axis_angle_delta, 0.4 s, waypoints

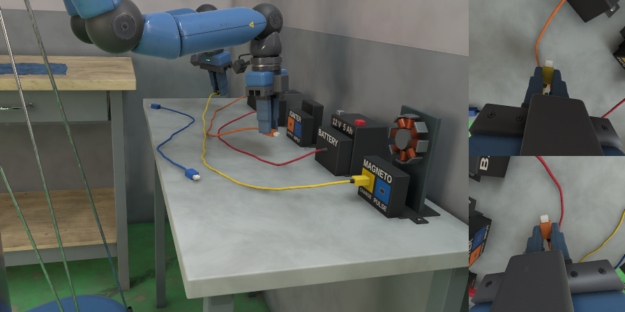R 535 -88 910, 7 -10 -99, -79 -61 0, 16. L 522 338 910, 24 16 -96, 54 -84 -1, 16. Base. Camera 221 -981 1162, 25 91 -33, 97 -24 4

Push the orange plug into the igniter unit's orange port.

right position: 3.0 4.1 0.1; rotation: 0.01 -0.04 1.00 26.1; gripper: 0.0
left position: 5.1 -7.4 -0.9; rotation: 0.00 -0.08 -1.00 25.2; gripper: 0.0
base: 0.0 0.0 0.0
